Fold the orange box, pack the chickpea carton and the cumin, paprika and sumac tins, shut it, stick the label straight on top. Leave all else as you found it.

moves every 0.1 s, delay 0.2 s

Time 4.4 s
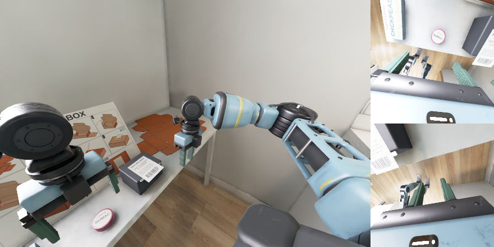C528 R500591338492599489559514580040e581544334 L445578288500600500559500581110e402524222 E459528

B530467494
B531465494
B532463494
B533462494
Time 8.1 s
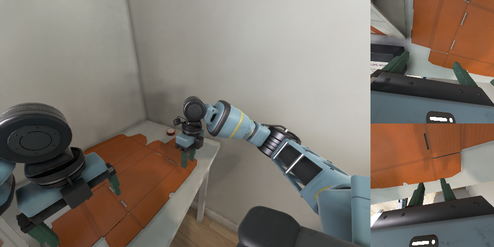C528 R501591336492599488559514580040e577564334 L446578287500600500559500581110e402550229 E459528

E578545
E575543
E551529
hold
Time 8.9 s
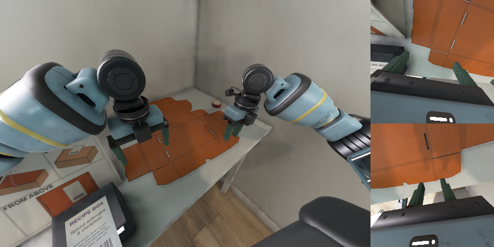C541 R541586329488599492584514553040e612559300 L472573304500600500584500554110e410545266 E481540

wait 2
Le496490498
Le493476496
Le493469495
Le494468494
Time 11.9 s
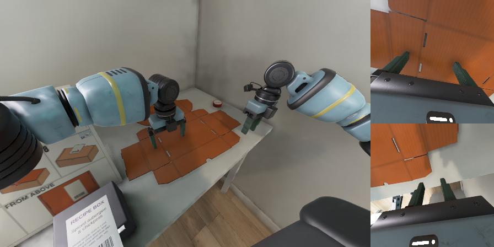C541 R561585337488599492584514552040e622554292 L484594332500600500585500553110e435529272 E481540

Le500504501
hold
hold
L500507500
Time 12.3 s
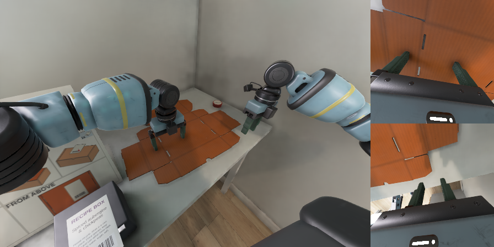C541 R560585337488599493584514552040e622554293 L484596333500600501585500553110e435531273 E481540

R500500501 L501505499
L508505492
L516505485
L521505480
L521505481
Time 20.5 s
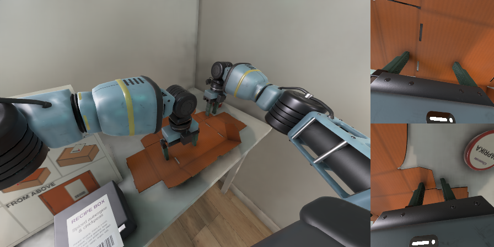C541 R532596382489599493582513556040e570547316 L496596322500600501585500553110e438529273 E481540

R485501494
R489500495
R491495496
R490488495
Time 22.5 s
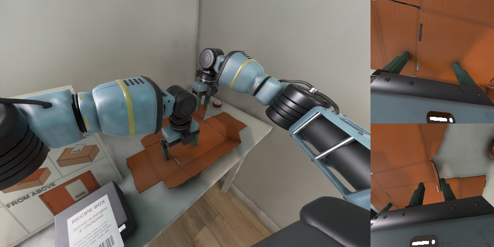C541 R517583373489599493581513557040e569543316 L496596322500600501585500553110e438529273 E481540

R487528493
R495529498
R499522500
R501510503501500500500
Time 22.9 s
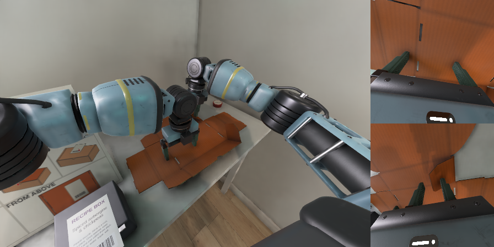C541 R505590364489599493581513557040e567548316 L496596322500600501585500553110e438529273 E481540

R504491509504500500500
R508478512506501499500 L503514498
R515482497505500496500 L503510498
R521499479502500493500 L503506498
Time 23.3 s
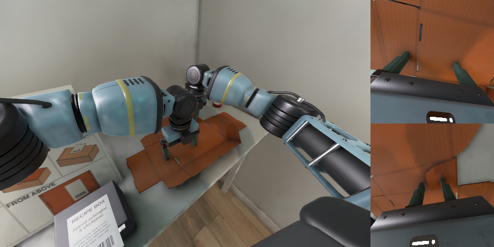C541 R506593365489599495581512557040e568550316 L496596322500600501585500553110e438529273 E481540

R522514475501500493500
R518520479500500495500e523507496
R511519488499500497500 L502506499
R505516495 L503505497
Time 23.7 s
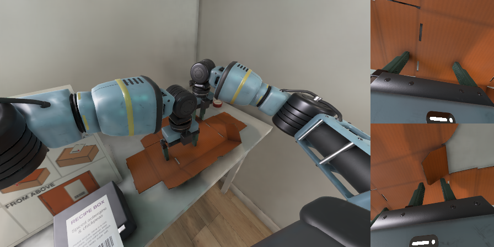C541 R513591359497600501582502557040e577550315 L496596322500600501585500553110e437528273 E481540

R508510492500501500500 L508506491499502499500
R514504486 L514506484
R518504482499501499500 L518506480500502499500
R519504481499502499500 L519506480500502500500e505496500
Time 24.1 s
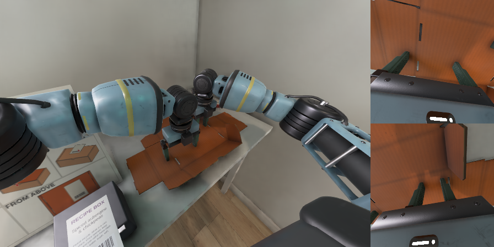C541 R516597355500600501582500557040e583552314 L496596321500600501585500553110e438528273 E481540

R519504481 L518506481499502499500e507497501
R520504480499501499500 L517506480499502499500
R519504481500502499500 L518506479499502499500e504505501
R519504481 L518506479e503510502
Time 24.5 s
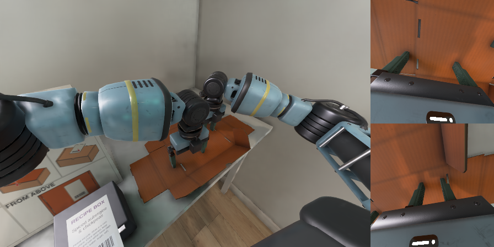C541 R525597347499600501584500555040e593553311 L503596313500600501587500550110e440526272 E481540

R519504481499502499500 L518506480499502499500e503516503
R518504482 L517506481e504516503
R511504488 L512506487500501500500e504511502
L506506494500501500500
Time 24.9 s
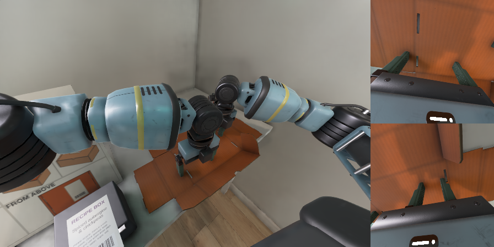C541 R531597340499600501585500553040e603553306 L509596307500600501588500548110e441529273 E481540

hold
R501504500
R500502501500500500500 L500503499
R494489507500499501500 L493490505499498499500
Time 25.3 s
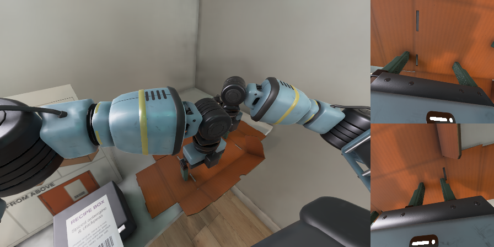C541 R535596336500600500586500552039e606553305 L513596303500600501588500547110e442531273 E481540

R486475515500498502500 L483476514500495500490
R477472523500497504500e478487512 L472473524502493500500
R473478530500497505520e473487513 L466483530503494501500
R473486536501498504500 L464492535505497502500
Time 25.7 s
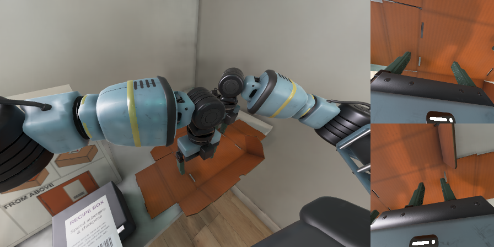C541 R531590340497600500585502553040e602551307 L508589307500600501586499551100e439529273 E481540

R475492539502499503500 L464496537506499502500
R481495543505500502500 L464497537507499502500e486498497
R487497546508501502540 L464498537507499502500e489498498
R494500548508500501500 L464497538507500503500e491500498
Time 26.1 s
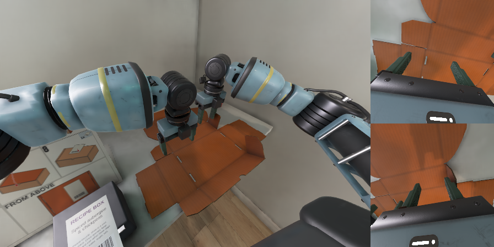C541 R520584356491600501583506556060e589547312 L492586322498600508583497555100e432527271 E481540

R500504548507500499500 L464498538507500503500e492501499
R502513543506500499500 L464499538507500502500
R502521536505500499500 L466502536507500502500
R501526522504500499500 L474516528506500502500
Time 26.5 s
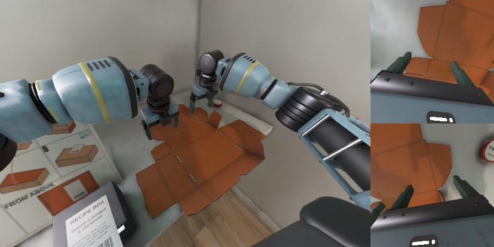C541 R517584374491599511583502556100e576545315 L477585337494598518583495555100e428527271 E481540

R500526507 L485529518504500501500
R501522501 L493527509
R501516500 L499518503e502507501
R501509500 L500509500
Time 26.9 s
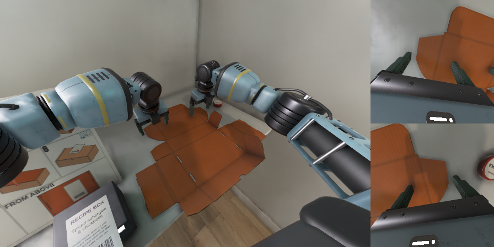C541 R517595384492598516583498556100e570548315 L465593349492596525583492555100e427532271 E481540

R501509500 L500504500
hold
hold
L505503503
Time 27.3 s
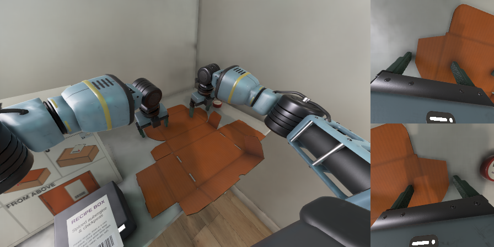C541 R517597384490598516583500556099e570550316 L465596350491596526583493555100e427535272 E481540

L509502505
L511501507
L510500507
L507496505
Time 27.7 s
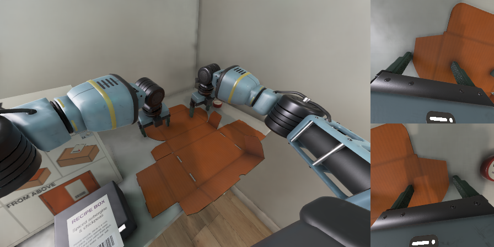C541 R517596384490598516583500556099e571550316 L467596351491596525583493555100e430535273 E481540

R500509500500500498500 L507490504501500499500
L511481506
L512477506
L501487498
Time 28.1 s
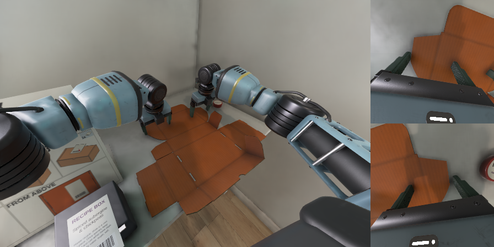C541 R518596384490598515583500555098e571550316 L468593352490596525583494556102e433535273 E481540

L486504488501501498483e470493495
L479519487
L486525492500500499471
L499515499
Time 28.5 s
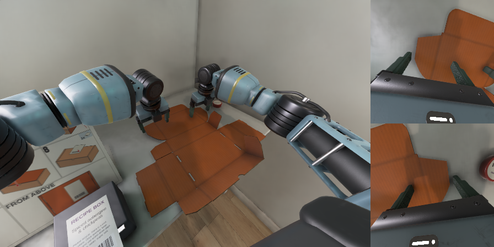C541 R517597384490598515583500555099e570550316 L465590350491596526583493555092e430532272 E481540

L509497506
L513484509
L512479508
L513483509
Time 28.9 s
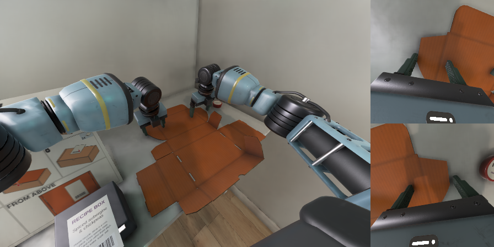C541 R517597385490598515583500555099e570550316 L465594350491596526583493555072e427534272 E481540

L512494507500500500464
L511511499499500502500
L511524492497501504460
L509522493497501503460
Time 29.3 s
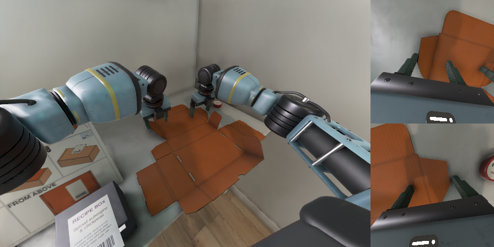C541 R518597385490598516583500555098e570550316 L468588352490596525583494556071e434532273 E481540

L507514498499501500473
hold
R499508499 L500501501500500499486
R499502500498500502500 L500500501
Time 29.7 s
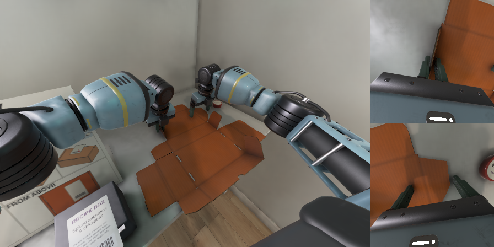C541 R517597384490598515583500555099e570550316 L471594349485596522584500555014e436535274 E481540

R499498502496500505500
R499498502497500504500
R498501499
R496503497 L501501500
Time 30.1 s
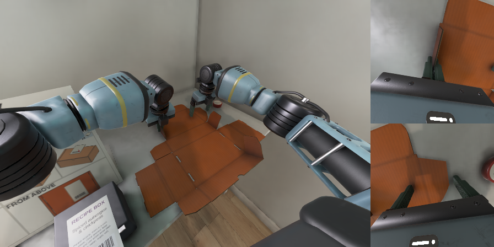C541 R517596385485598511583506555100e570550315 L471594349486597522584499555002e436535273 E481540

R493502495 L502501501
R490501494 L502501501
R491500494 L502501501
R492496495
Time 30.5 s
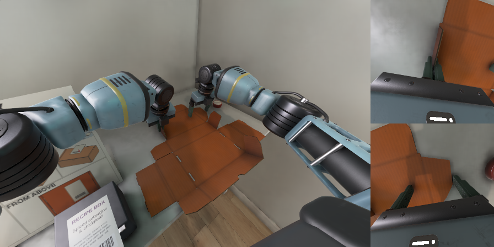C541 R515597383485598512583506555101e569551316 L472594350486597522584499555002e436535273 E481540

R492489496 L504501502
R489480494
R488477493
R499488500
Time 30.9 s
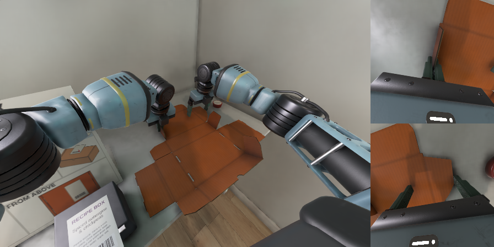C541 R514594383486598512583505555102e569550316 L471594350485597521583501555002e437535274 E481540

R514504510499499502483
R519519513
R514525509499500501472
R501514501
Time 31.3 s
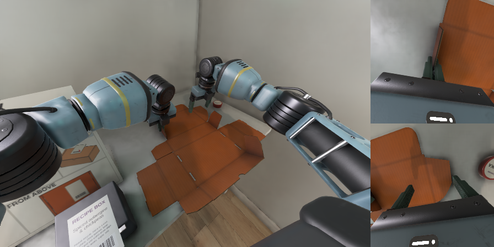C541 R517591385485598511583506556090e569548316 L472594350486597522584499555002e438535274 E481540

R492497495e501497501
R487483492e501490501 Le501497500
R485478490
R484478490 L502501501
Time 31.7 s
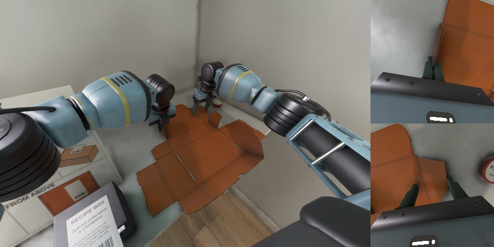C541 R518594385485598511583506555072e570549316 L472593350486597522584500555002e438535273 E481540

R485483490499500501483 L501501501
R486489491 L501501500
R486494492500500500474 L500501499
R485498491 L499501499
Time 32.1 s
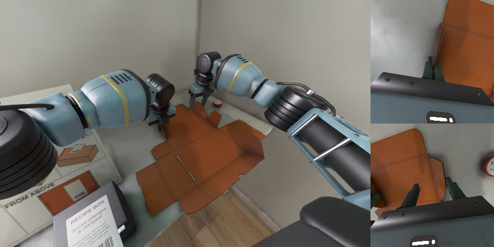C541 R513586382485598511583506555066e569545316 L472593350486597522584500555002e438533273 E481540

R487499489500499500500 L498501499
R500485487501494497500
R515471484503488494520
R520474478502485494500
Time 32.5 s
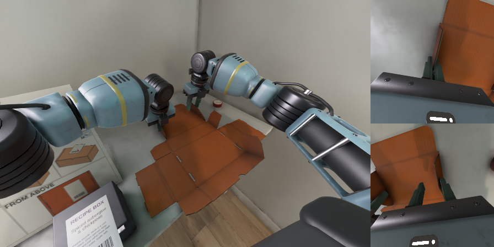C541 R507584376486598511582505557040e567545316 L471593349486597522584499555002e436533273 E481540

R519487472500484494500e528494496
R517497467498483495500e529499495
R516502463497483497500e530504494
R516505462497483497500e529506493
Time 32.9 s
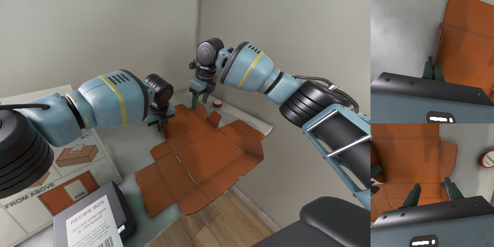C541 R515575366492599512567497574060e577541315 L471593349486597522584499555002e436533273 E481540

R516504462497483497500e526503493
R515505461497482497500
R516506461497482496500
R516505462497483496500
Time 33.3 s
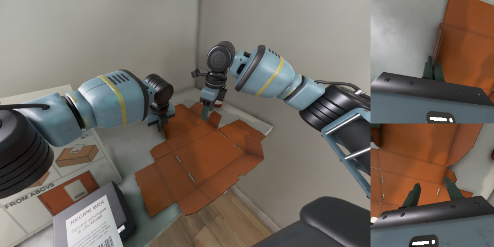C541 R521576351494600507548497587060e590542312 L471593349486597522584499555002e436533273 E481540

R515506463497483497500
R514510468497483497500
R511515474497483497500
R507523483498483498500
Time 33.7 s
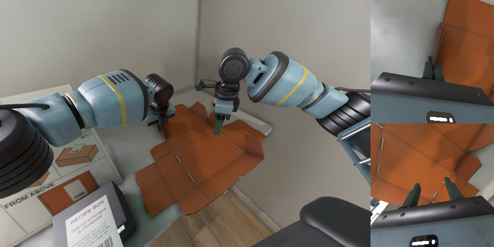C541 R529578333498600502520498598060e600544308 L471593349486597522584499555002e436533273 E481540

R504530491499483500500
R502532497500484500500e508509495
R500532499500487500500e503509497
R499527500500493500500
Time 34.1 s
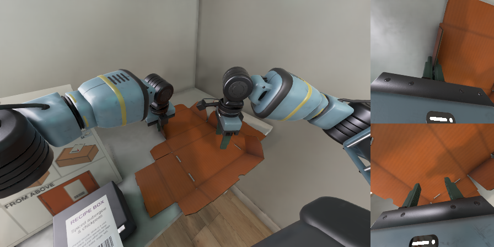C541 R532589326500600500494500600060e605549306 L471593349486597522584499555002e436533273 E481540

R500522500
R500514501
R501514501
hold
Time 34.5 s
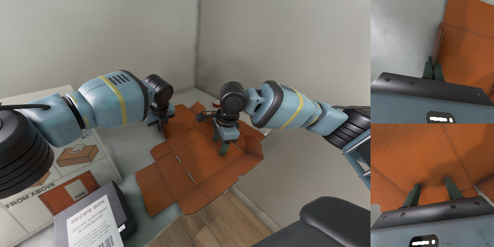C541 R532597326500600500485500599060e606552305 L471593350487596523584499555002e436534274 E481540

hold
Le499504500
Le498511501
L500501501e499513501
L501501501e499515500
Le499516500
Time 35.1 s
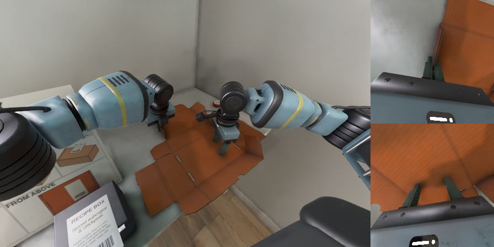C541 R532597326500600500485500599060e606552305 L471593350487596523584499555002e436536274 E481540

Le500516500
L501499500501500501500e498514500
R500515501 L501489499506500504500e492503499
R500516501 L502478497511500508500
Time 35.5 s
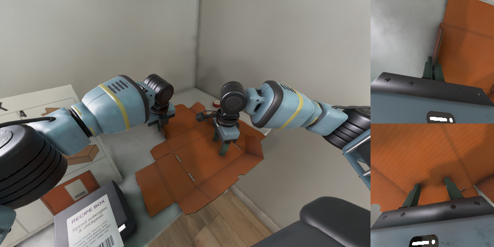C541 R532597326500600500485500599060e606552305 L471594350486597522584499555002e435542274 E481540

L504473494514500510500
L505473491514500509500
L507474489514501509500
L508475488513500509500
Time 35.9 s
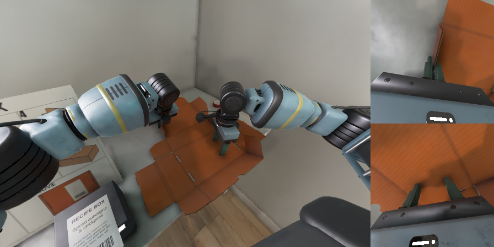C541 R532597326500600500485500599060e606553305 L472586348476589538584499555002e431541273 E481540

L509476486513500509500
L510477484513500510500e504482499
L511479483513500510500e507481499
L512482482514500509500
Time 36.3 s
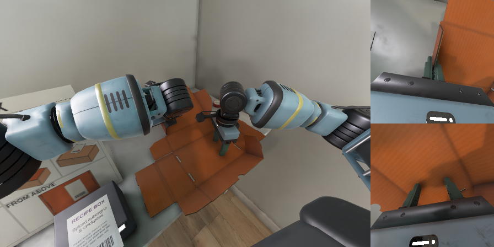C541 R532597326500600500485500599060e605552305 L475576343464574557584499554003e429535273 E481540

L512484481514500509500
L513486480513499509500
L513489481513499510500e521486500
L511492484512500508500e520484499
